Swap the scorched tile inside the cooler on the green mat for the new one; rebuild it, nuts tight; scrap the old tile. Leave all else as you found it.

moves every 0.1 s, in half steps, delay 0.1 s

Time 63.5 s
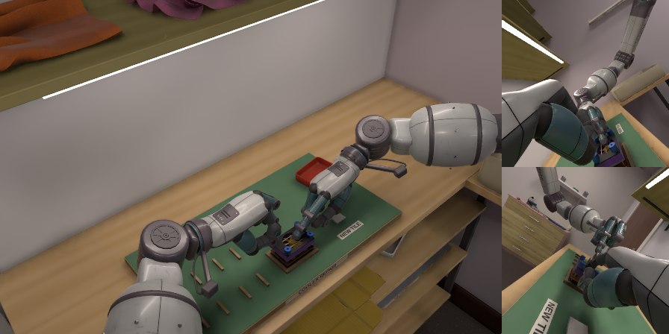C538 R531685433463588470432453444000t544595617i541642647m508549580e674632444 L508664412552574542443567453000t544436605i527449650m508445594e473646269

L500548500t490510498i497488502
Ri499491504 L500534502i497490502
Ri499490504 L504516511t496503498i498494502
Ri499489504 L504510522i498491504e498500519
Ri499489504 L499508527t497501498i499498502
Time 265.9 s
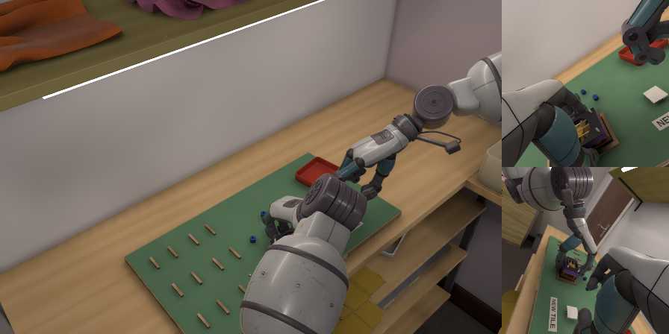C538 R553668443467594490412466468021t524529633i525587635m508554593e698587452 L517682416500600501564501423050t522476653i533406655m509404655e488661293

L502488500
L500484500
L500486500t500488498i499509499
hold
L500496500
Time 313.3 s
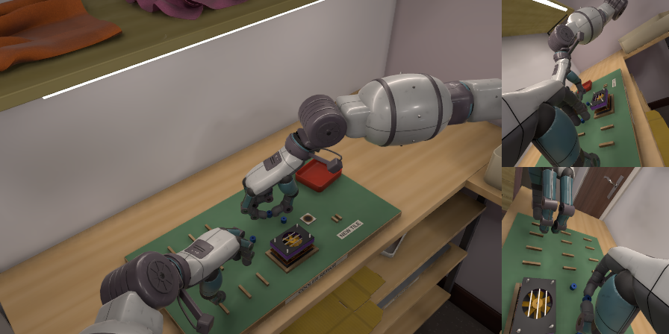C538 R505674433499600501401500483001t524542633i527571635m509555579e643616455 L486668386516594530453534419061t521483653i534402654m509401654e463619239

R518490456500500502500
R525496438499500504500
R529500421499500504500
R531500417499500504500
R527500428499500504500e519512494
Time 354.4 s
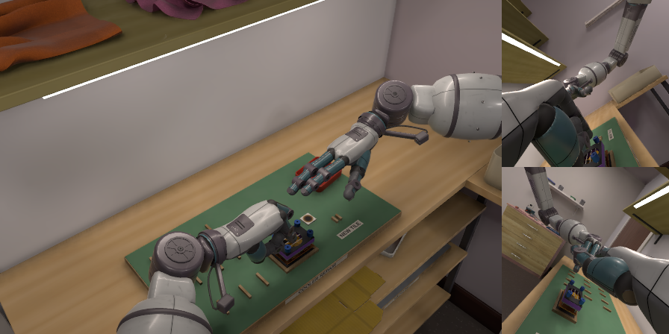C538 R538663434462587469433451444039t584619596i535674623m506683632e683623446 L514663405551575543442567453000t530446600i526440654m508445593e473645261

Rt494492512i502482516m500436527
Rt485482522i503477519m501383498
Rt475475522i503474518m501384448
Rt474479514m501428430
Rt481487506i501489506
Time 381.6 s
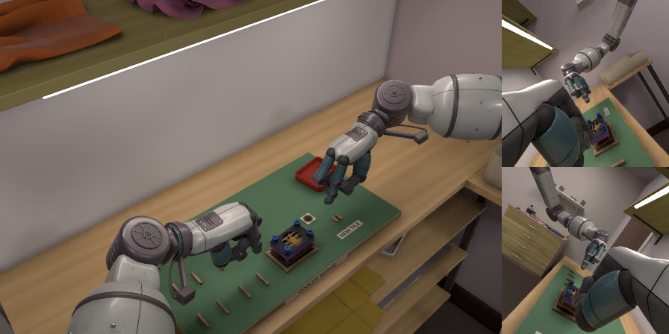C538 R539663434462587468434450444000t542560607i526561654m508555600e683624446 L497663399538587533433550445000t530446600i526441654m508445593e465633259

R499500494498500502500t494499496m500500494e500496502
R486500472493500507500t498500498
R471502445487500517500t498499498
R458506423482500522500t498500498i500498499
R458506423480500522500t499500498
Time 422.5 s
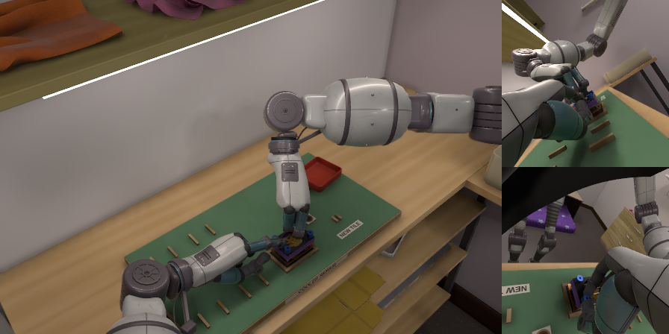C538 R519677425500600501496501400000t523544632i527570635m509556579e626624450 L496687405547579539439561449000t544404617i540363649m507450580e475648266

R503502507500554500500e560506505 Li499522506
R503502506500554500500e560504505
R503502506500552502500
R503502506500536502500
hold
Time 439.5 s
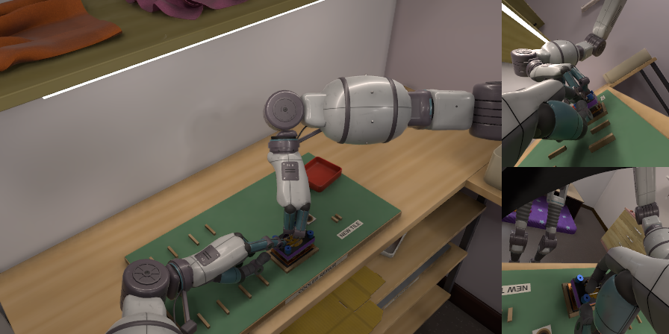C538 R519677426500600501500501400010t524537633i526580635m509554592e625622450 L496687405547579539439561449000t544404617i540364650m507450580e475648266

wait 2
Ri500499500 Li498522505
Rt500504500i500495500
hold
Ri500495500
Rt500503500i500495500
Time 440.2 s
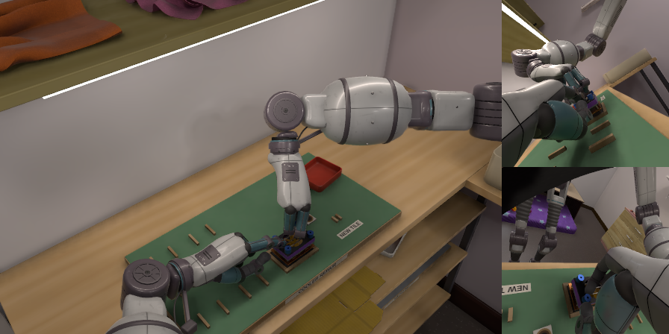C538 R520677426500600501500501400005t524540633i526576635m509554592e625622450 L496687405547579539439561449000t544404617i540364649m507450580e475648266

Ri500495500
Rt500503500i500495500 Li498521506
Rt500503500i500501500
R498502502t501502498i501497498
Rt501509495i502490494m500500497
Rt502515492i503483491m500499496
Rt502516492i503483491
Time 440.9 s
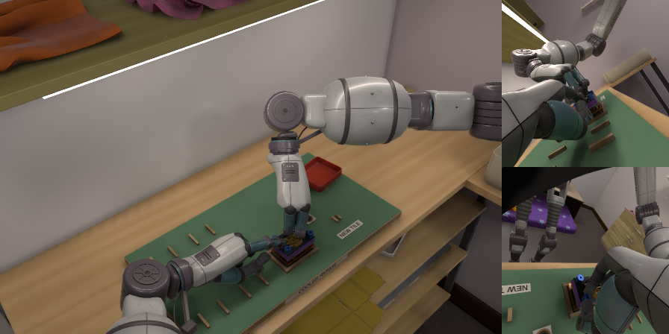C538 R519677425500600501500501400000t524543632i527571635m509554591e625622450 L496687405547579539439561449000t544404617i540364649m507450580e475648266

Rt502517492i503483491m500500496
Rm500500496
Rt503516492i500483490m500500496
Rm500500496
hold
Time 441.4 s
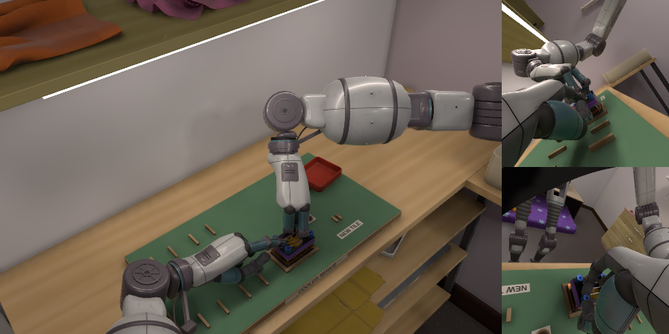C538 R519677425500600500500500400000t523544632i530571636m509554585e625622450 L496687405547579539439561449000t544404617i540364650m507450580e475648266

Rt505516492m500500496
R497502505500510500500
R497502505500530500500
R499502504502548500500m500501498
R501502506500554500500
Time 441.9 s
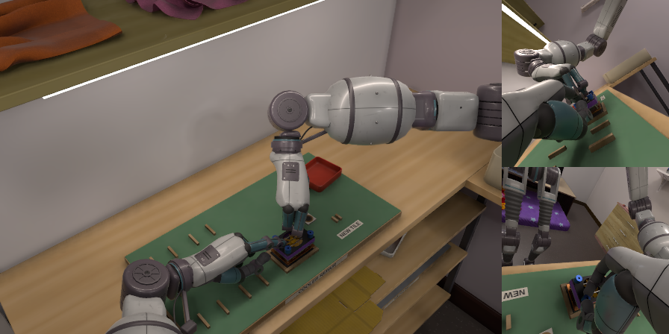C538 R519677426500600500487500401000t524544632i527571636m509554580e627623450 L496687405547579539439561449000t544404617i540364650m507450580e475648266

R501504506500554500500e560506505
R499504506500554502500
R501502504500544502500
R501502504500524502500
R499504504500508500500
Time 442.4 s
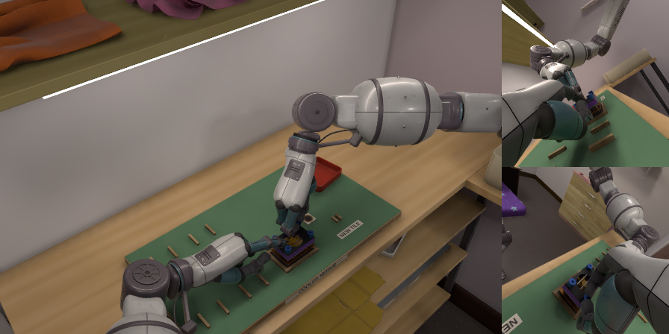C538 R520677426500600501448500415000t524544632i527571636m509555579e640625451 L496687405547579539439561449000t544404617i540364650m507450580e475648266

hold
hold
R501504504500520500500 Li499522505
R501504504500542500500
R503502504500554500500
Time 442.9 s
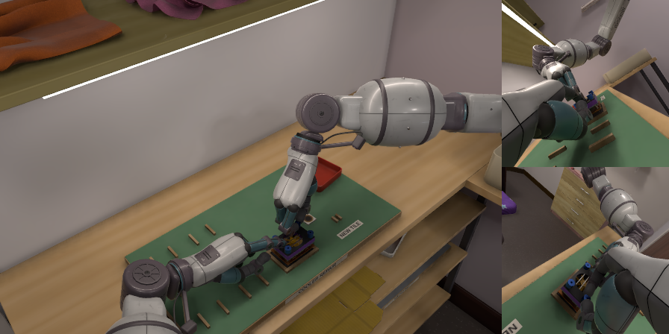C538 R520677426500600501440500420000t524544632i527571636m509555579e643625451 L496687405547579539439561449000t544404617i540364649m507450580e475648266

R503502504500554500500
R503504504500554500500
R503502504500552500500e540498498
R501502504500534500500 Li498521506
hold
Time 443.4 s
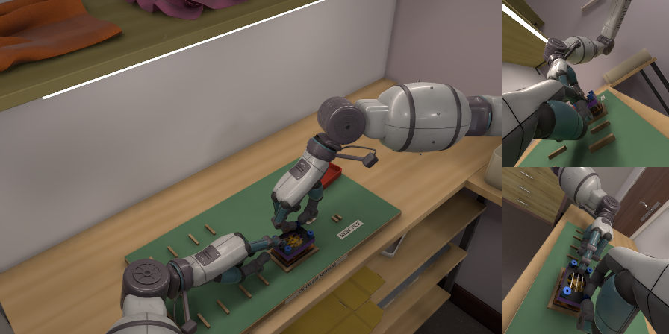C538 R520677427500600500411500455000t524544632i527571636m509555579e653626451 L496687405547579539439561449000t544404617i540364649m507450580e475648266

hold
hold
R500504502500522500500
R503504504502542500500
R503502504502554500500
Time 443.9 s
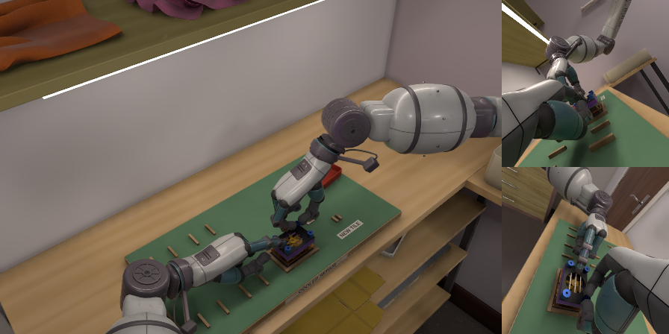C538 R520677427500600500406500465000t524544632i527571636m509555579e655626450 L496687405547579539439561449000t544404617i540364649m507450580e475648266

R503502504500554500500 Li498522506
R502502502500556500500
R502502502500552500500
R502502502500534500500
hold
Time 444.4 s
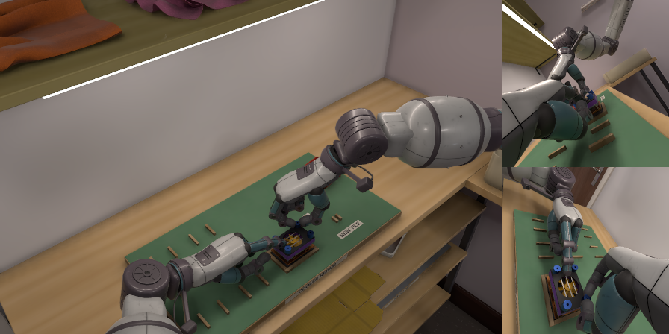C538 R521677427499600500400499509000t524544632i527571636m509555579e659631447 L496687405547579539439561449000t544404617i540364649m507450580e475648266

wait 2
Rt502508497i502490495m500501500 Li498523506
Rt500499500i500499500m500500499
Ri500501500m500499500
Rm500499500
Rt500499499i500501499
Rt500499500
R498502502500502500500t500495500i499505499m500500501
Rt501493500i499508499m500500507
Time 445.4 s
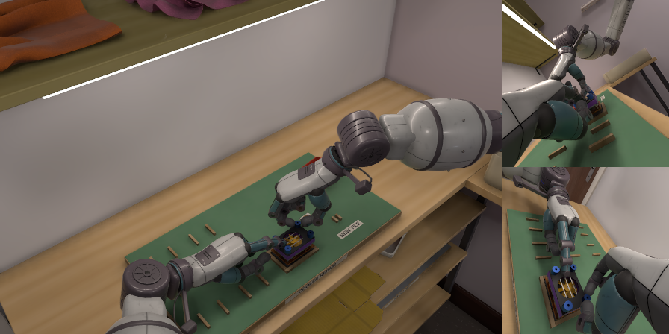C538 R521677427499600501401499511002t524542632i527574636m509554579e660632446 L496687405547579539439561449000t544404617i540364649m507450580e475648266

R498502502500500500500t501495500i499508499
Rt500498501i499503500m500500508
Rm500500508
Ri500499500
Ri500499500
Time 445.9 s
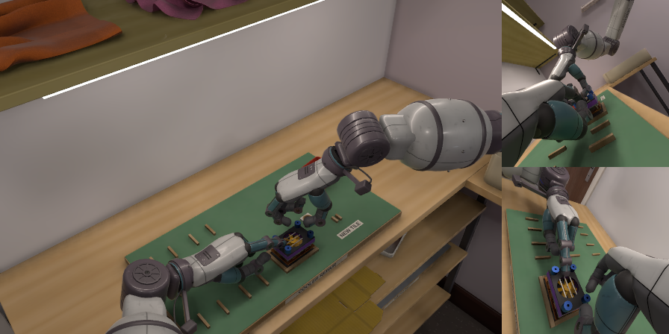C538 R521677427499600501401499512011t524536633i526581635m509554588e660632446 L496687405547579539439561449000t544404617i540364649m507450580e475648266

Rm500501502
Li497523506
R498500500
R498484500
R498470500500496498500
R498472502500476498500
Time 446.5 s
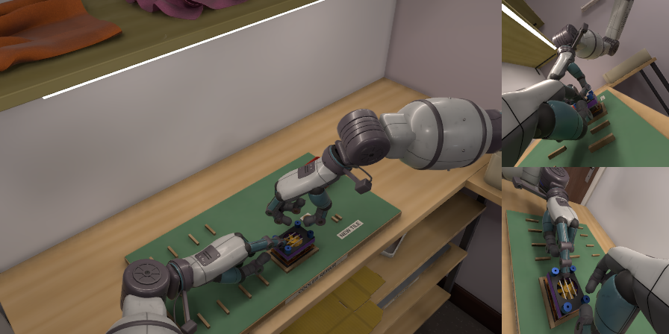C538 R521674427499600501401499512011t524536633i526580635m509555593e659632446 L496687405547579539439561449000t544404617i540364650m507450580e475648266

R498488500500454500500 Li498523506
R496498503500438500500
R496502501498430500500
R494502503498428500500
R494504501498428500500
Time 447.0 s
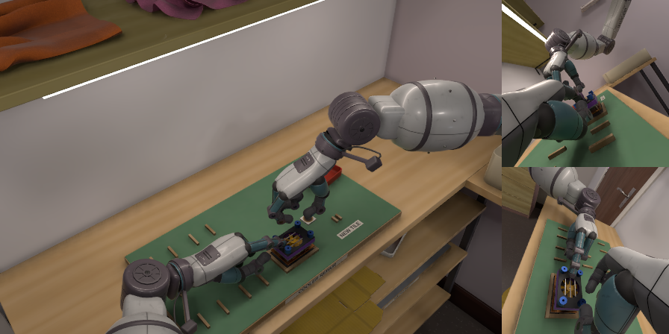C538 R521672426500600502405500467011t524536633i526580635m509555593e657625450 L496687405547579539439561449000t544404617i540364650m507450580e475648266

R496504501498428498500
R496504501498430498500e442488507
R494504501498430498500
R494504501500428498500 Li499522506
R496506499500428498500
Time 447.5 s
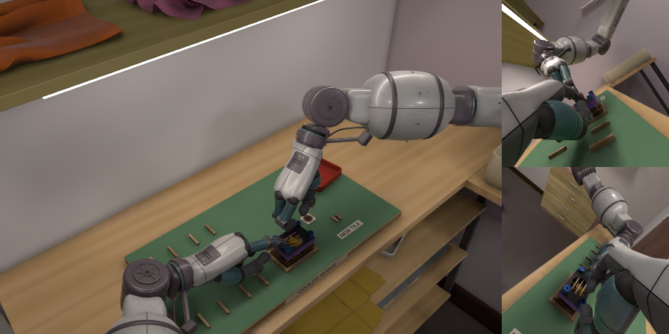C538 R520672426499600501441500419011t524536633i526580635m509555593e646622452 L496687405547579539439561449000t544404617i540364650m507450580e475648266

R496506499500428498500
R496506501500428498500e422488497
R496504501500432498500
R496502501500456498500 Li498523506
hold
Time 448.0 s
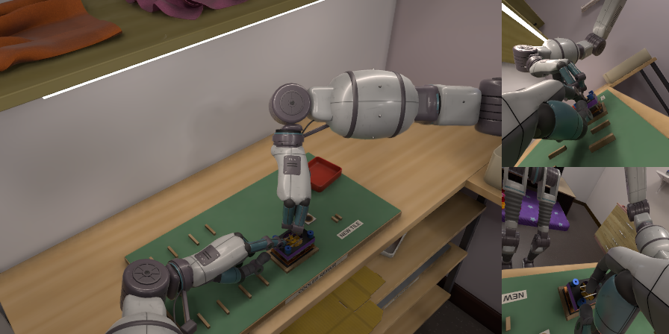C538 R519673426499600501497501400011t524536633i526580635m509555593e628621452 L496687405547579539439561449000t544404617i541364650m507450580e475648266

hold
R501504504
hold
hold
R498518502 Li497523506
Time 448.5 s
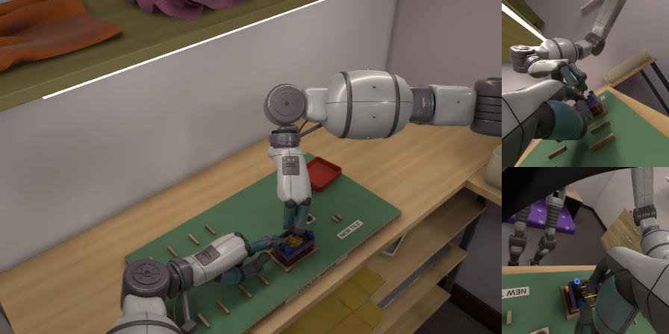C538 R519673426499600501500501400011t524536633i526580635m509555593e625620451 L496687405547579539439561449000t544404617i541364650m507450580e475648266

R498530502
R500528502
R498512502
hold
hold
hold
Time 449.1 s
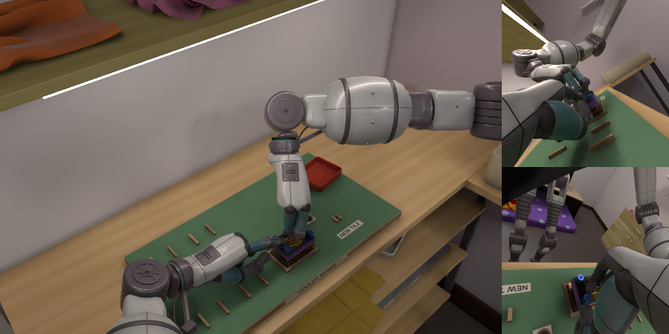C538 R519677426500600501500501400011t524536633i526580635m509555593e625622450 L496687405547579539439561449000t544404617i540364650m507450580e475648266

Rt500503500i500497500 Li498522506
Rt500504500i500495500
hold
Rt500503500i500495500
Rt500502500i500495500
Rt500502500i500495500
Rt500503500i500499500
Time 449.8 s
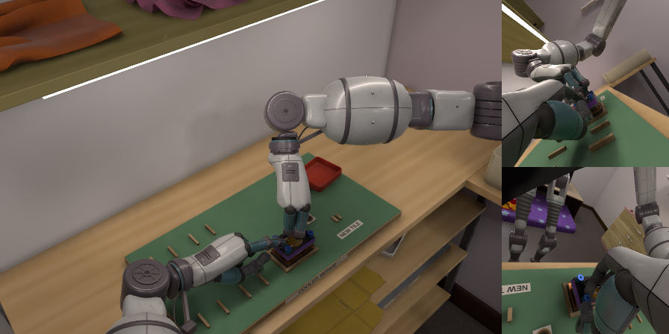C538 R519677426500600501500501400002t524541634i527573636m509555593e625622450 L496687405547579539439561449000t544404617i540364650m507450580e475648266

Rt500504500i500501500 Li498523505
Rt501503498i501496498
Rt501509495i502489495m500500497
Rt502515491i503482490m500499496
Rt502516491i503482490 Li499522506
Rt503517492i501482490m500500496
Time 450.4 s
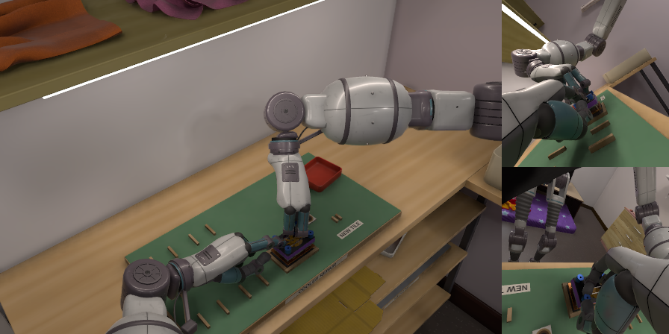C538 R519677425499600501500501400000t523544632i534570635m509554590e625622450 L496687405547579539439561449000t544404617i540364649m507450580e475648266

Rm500500496
Rm500500496
Ri503482489m500500496
hold
R499500504500502500500m500500496 Li498522506
